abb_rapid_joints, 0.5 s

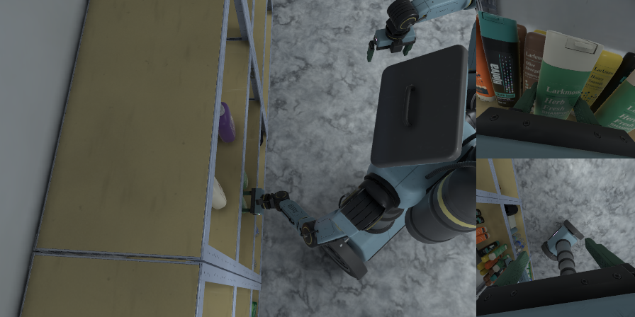R joints 126 54 -100 122 -61 96 -79, 331 -221 644, 0 1 -100, -56 -83 0, 110. L joints 6 20 -25 50 101 53 131, 434 467 127, 69 69 -22, 71 -70 1, 62. Torso joints 290. Camera -29 548 1889, 33 -12 -94, -65 -75 -13
T_ROB_R: MoveAbsJ [126.3,54.4,-99.7,121.9,-61.4,95.8,-78.6], vmax, fine, tool0;
T_ROB_R: g_MoveTo 110.0;
T_ROB_L: MoveAbsJ [5.9,19.8,-25.4,50.3,101.2,53.2,131.1], vmax, fine, tool0;
T_ROB_L: g_MoveTo 61.9;
Set_torso [290.5];

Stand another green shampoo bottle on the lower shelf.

T_ROB_R: MoveAbsJ [126.3,54.5,-99.7,122.0,-61.4,95.8,-78.6], vmax, fine, tool0;
T_ROB_L: MoveAbsJ [6.8,19.4,-25.8,48.2,100.6,52.9,132.4], vmax, fine, tool0;
T_ROB_L: g_MoveTo 51.9;
